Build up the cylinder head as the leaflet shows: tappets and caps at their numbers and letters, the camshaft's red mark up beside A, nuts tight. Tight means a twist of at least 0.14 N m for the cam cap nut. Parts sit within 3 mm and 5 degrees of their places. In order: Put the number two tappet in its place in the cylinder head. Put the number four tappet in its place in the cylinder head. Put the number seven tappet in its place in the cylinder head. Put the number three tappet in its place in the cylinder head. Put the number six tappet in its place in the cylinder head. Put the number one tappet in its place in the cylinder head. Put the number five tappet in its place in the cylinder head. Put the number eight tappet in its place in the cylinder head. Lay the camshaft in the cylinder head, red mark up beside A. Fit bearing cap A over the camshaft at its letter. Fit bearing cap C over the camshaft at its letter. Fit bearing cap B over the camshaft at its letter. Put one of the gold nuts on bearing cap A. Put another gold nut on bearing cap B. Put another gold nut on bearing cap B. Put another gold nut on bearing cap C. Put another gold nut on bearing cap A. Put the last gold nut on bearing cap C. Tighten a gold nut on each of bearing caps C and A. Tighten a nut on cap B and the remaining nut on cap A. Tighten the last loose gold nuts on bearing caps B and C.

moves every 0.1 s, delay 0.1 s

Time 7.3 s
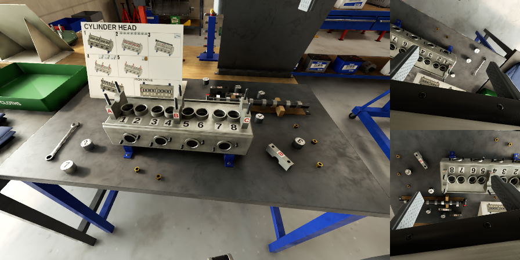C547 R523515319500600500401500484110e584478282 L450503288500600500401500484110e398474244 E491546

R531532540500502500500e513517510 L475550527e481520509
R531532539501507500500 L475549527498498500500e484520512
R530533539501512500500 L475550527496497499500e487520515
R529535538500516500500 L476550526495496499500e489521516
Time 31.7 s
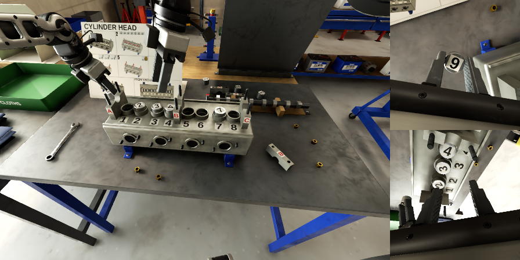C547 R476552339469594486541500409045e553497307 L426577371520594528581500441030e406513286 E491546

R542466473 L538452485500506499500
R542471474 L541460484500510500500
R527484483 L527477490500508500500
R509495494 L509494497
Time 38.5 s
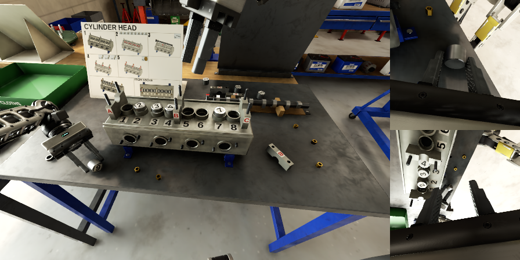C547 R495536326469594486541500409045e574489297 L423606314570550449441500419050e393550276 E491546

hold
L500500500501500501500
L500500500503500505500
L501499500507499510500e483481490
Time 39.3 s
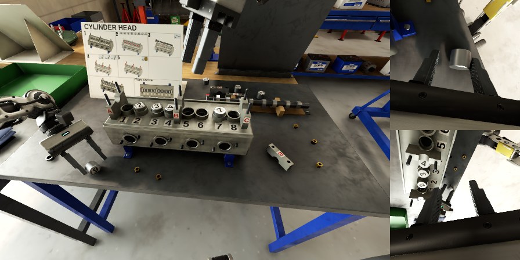C547 R495536326469594486541500409045e574489297 L424606313546582466441499419050e381537266 E491546

L503499499526500536500
L503500498528501538500
L503501497528501539500
L503501498527500538500
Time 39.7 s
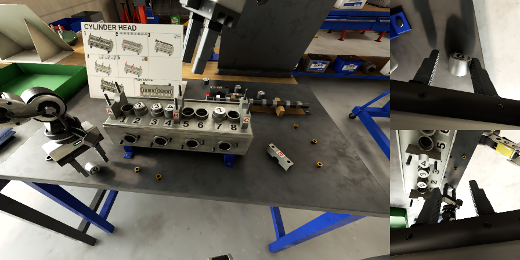C547 R495536326469594486541500409045e574489297 L425606312501600498441499419050e379528262 E491546

L503500500525500534500
L502500500523500530500
L502500500518500523500
L502500500512500515500
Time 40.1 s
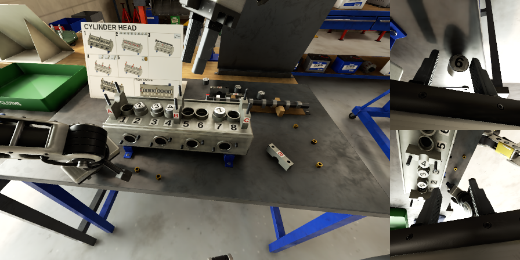C547 R495536326469594486541500409045e574489297 L426606311456584531441499419050e388525274 E491546

L501500500506500508500
L500500500
hold
L500500500500500500500
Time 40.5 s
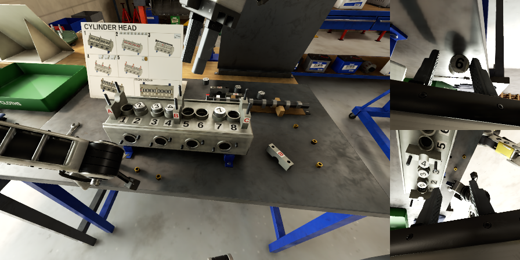C547 R495536326469594486541500409045e574489297 L426606312448577538441500419050e394527280 E491546

L500500500
hold
L499501499
L497502498500500500460
L497501497500500500460
L499500498500500500469
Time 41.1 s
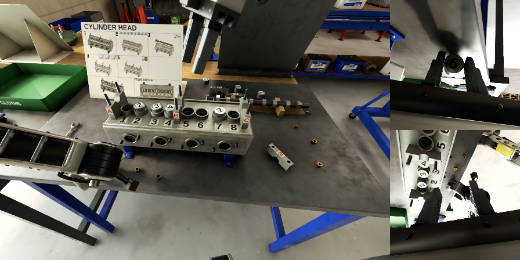C547 R495536326469594486541500409045e574489297 L425606311448576538441500419031e393528279 E491546

L499501500
hold
R505500504500501500500 L500494500499499500500
R514499509500504500500 L500484500499497499500
R527498517500509500500 L503469500498492496500
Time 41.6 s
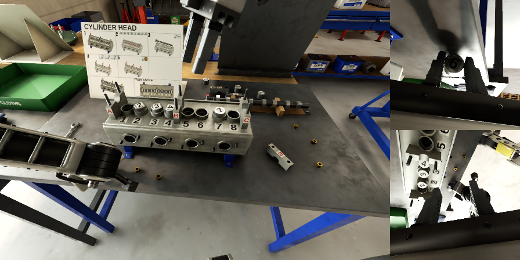C547 R497536327469594486540500408045e576489297 L425605311448577537442499419030e393526278 E491546

R539497525500516500500 L506457500496485493500
R546496531501522500500 L512451501494478489500
R551496534501526500500 L519450503494473485500
R551496534500527500500 L527453504495469482500
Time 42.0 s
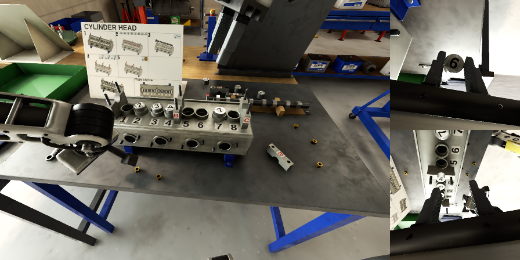C547 R514535338466594495515500401045e587491292 L429587311451585519464500407030e392517276 E491546

R549496532500524500500 L533457506497467480500e509485504
R541497527500518500500 L537463509499466479500e510487505
R530498519500511499500 L539467511502465478500
R518499511500505499500 L541471513505464478500
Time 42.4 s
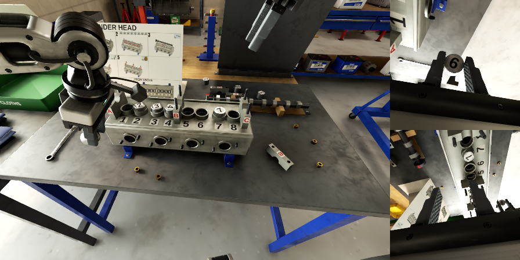C547 R533533351466594505484500401045e593493290 L443569314475597497512500401030e395512278 E491546

R507500505 L541473515507464479500
L542475517510463481500
L543477518513463482500
L543479519516463484500
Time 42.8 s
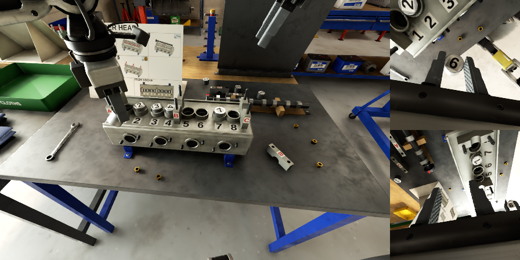C547 R536533353467594506482500402045e593494290 L461558320505600505562500422030e398510279 E491546

L542480521518463486500e513483503
L542481522520464488500
L542484523521464491500
L543490523521465494500
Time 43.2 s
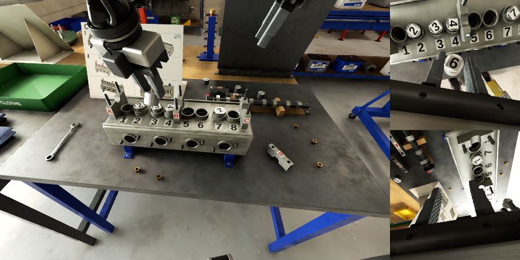C547 R536533353467594506482500402045e593494290 L479550329514592537593500464030e407502282 E491546

L543495523520466497500
L539506521519469500500
L532517518517473502500
L523529513515476503500
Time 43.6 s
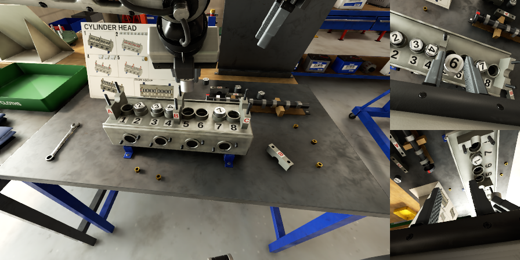C547 R536534353467594506482500402045e593494290 L495549338496580560600500506030e427497287 E491546

L514538509514479503500
L507539505511484503500
L502532502506490502500
L499520500503495501500
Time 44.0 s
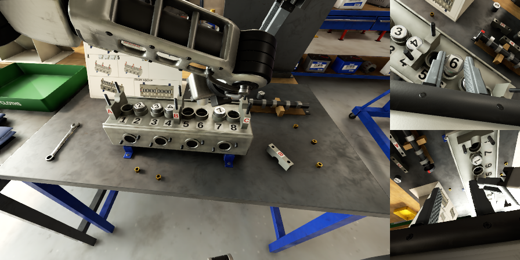C547 R536534353467594506482500402045e593494290 L502563342473566570593500536030e449503291 E491546

L499508500501498501500
hold
hold
hold
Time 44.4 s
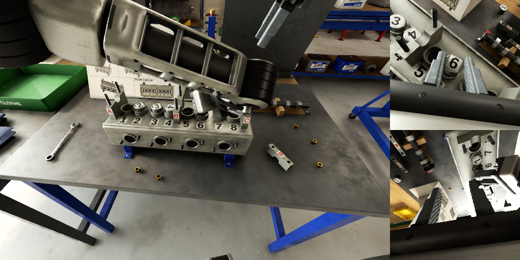C547 R536533353467594506482500402045e593494290 L502568342469564570591500540030e453506292 E491546

L499503500
L499505500
L499507500
L500508500
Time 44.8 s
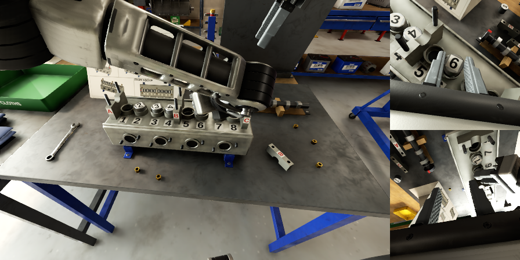C547 R536534353467594506482500402045e593494290 L502570342469564570591500541030e453507293 E491546

L501509500
L500509500e504502500
L500507500
L501505500
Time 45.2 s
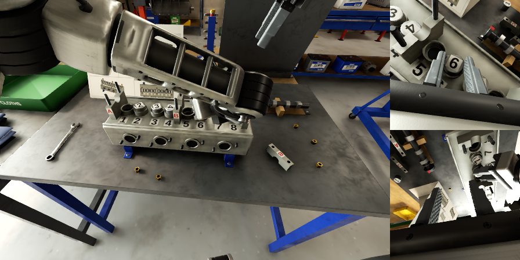C547 R536533353467594506482500402045e593494290 L502573342469564570591500541030e454508293 E491546

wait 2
L500503500
hold
L500503500500500499515
hold
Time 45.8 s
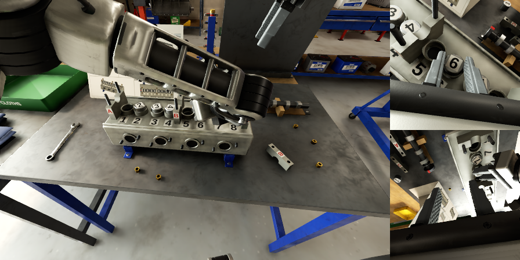C547 R536533353467594506482500402045e593494290 L502574342469564570591500541036e454508293 E491546

L500503501
hold
L500499500
L500493500
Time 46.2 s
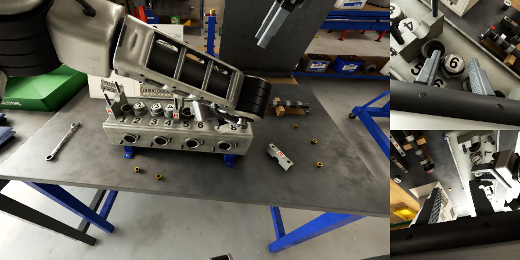C547 R536533353467594506482500402045e593494290 L502574342469564570591500541045e454509293 E491546

L500484500
L500474500
L500467500
L500464500499500500500
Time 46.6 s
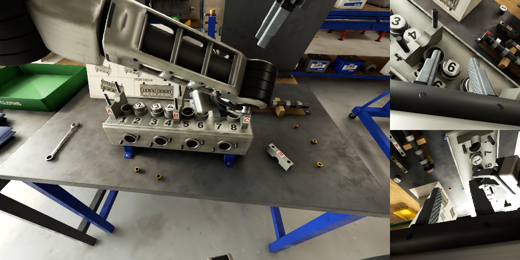C547 R536533353467594506482500402045e593494290 L502564342469564570591500540045e452504291 E491546

L500464500
L500471500
L500480500
L500490500
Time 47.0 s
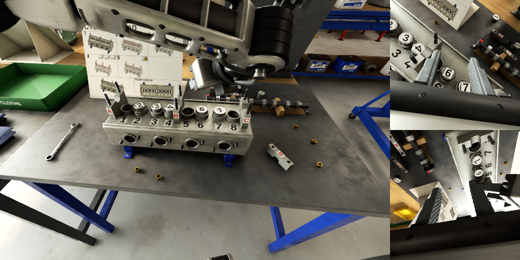C547 R536533353467594506482500402045e593494290 L502552342469565570591500540045e450498289 E491546

hold
hold
B500500501
L500500500 B500500510
B500500525
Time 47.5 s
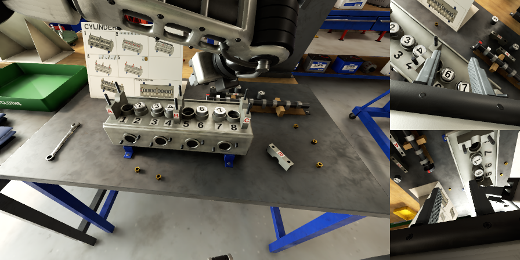C547 R536533353467594506482500402045e593494290 L502551342469565570591500541045e450498289 E491546

L499500501 B500500542
R498500500 L498500501 B500500556
R498500500 B500500565
B500500567
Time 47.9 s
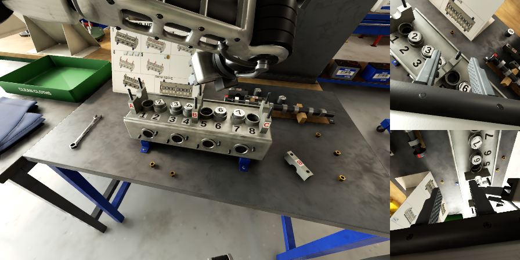C547 R536533353467594506482500402045e595494287 L501551342469565570591500541045e452498290 E491546

B500500563
L500500499 B500500554
B500500541
B500500524
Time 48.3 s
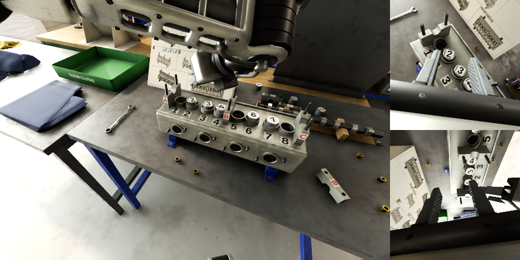C547 R535533353467594506482500402045e594493288 L501551342469565570591500540045e451498290 E491546

R502500500 L502500500 B504500506
B515500492
B531500484
B544499479
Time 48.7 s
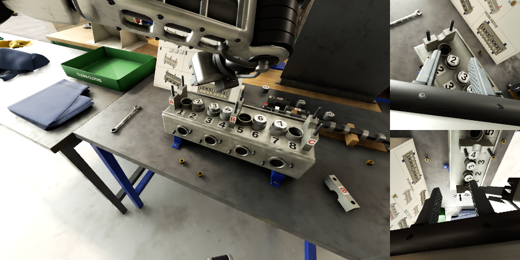C546 R536533353467594507482500402045e593494290 L502551342469564570591500540045e450498290 E491546

B549499477
R501500500 L501500501 B543499479
B530500486
L500499498
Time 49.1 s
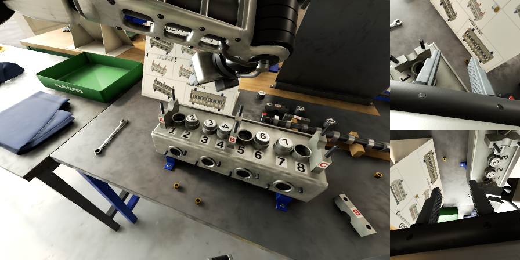C547 R536534352467594506482500402045e593493289 L502551342469565570591500541045e450498288 E491546

hold
hold
R500500500
hold
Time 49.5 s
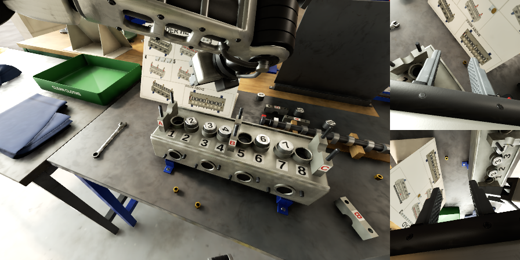C547 R536533352467594506482500402045e593494290 L502551342469565570591500540045e450498289 E491546

hold
hold
R504507505500496498500 L491500497
R509515511500491496500 L479500494
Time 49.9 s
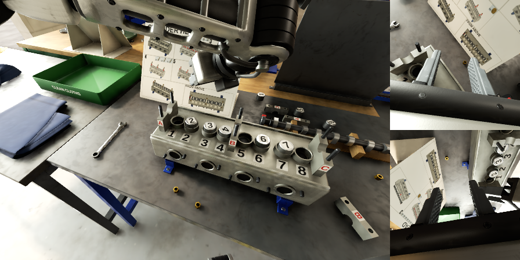C547 R536534353467594506484500401045e593494290 L500551342469565570591500540045e449497289 E491546

R513524517499482493500 L464500490
R517529520500474489510 L454500486
R519531522502468486500 L446500484
R520531522504464485500 L442500483
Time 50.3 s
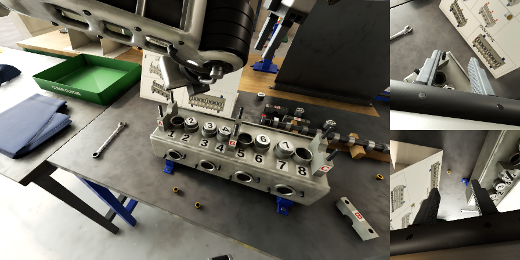C547 R543546361481598497519500402055e585499298 L482551336469564570592500540045e431494287 E491546

R520530523506462485500 L440500482e444494480
R520529524508461485500 L440500481e444496475
R519527524510461486500 L444500482e447499472
R517527525512461488500 L449500484e452503470
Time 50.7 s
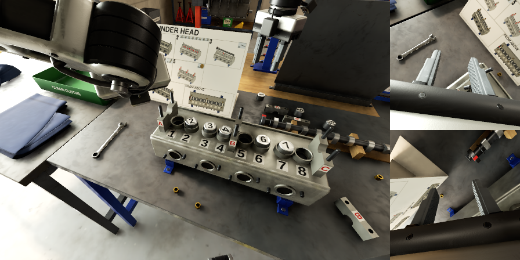C547 R551557370501600501563500422055e580503303 L460551329470564570592500540045e413493280 E491546

R517529527514462490500 L460500488
R518530529515463492500 L472500492
R518533531514465495500 L487499496
R519536533513470497500 L496500499
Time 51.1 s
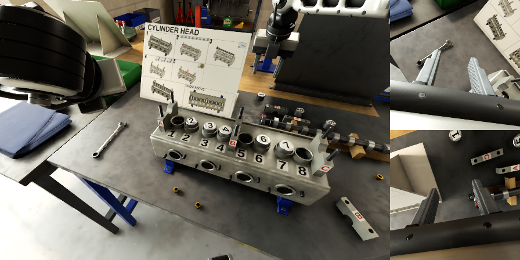C547 R559571383507596526596500473055e585510304 L445551325470565570592500540045e395495268 E491546

R520540534509481499500
R521542533
R519542530
R517538526501500500500
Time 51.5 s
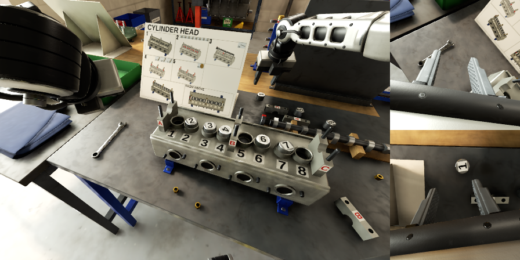C547 R568588397503594533599500490055e580524309 L445551325469565570591500540045e395495268 E491546

R512531518
R506523510
R502512504
hold
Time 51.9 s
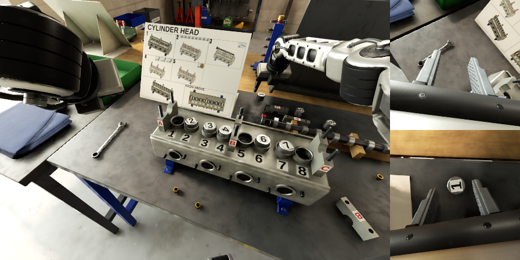C547 R571598401504594534600500490055e572533312 L445551325469565570591500541045e395495268 E491546

hold
hold
hold
R501500505
R502502507
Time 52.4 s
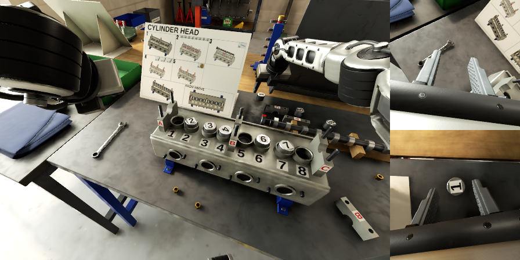C547 R571598402504594534599500490055e572534312 L445551325469565570591500541045e395495268 E491546

R500507504
R500509501
R500509500
R500509500
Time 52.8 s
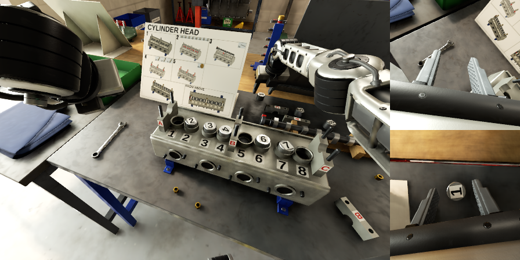C547 R571601403503594534599500490055e564539313 L445551325469565570591500541045e395495268 E491546

R500508500
R500504500500500500460
R500501500500500500460
R500501500500500500460
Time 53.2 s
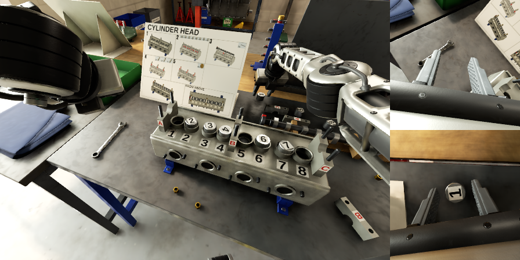C547 R571603403504594534599500490037e561541313 L445551325469565570591500541045e395495268 E491546

R500501500500500500490
R500499500500500500490e505497500
R500490501500499500490e513488498 L500500500
R500477501500497500500
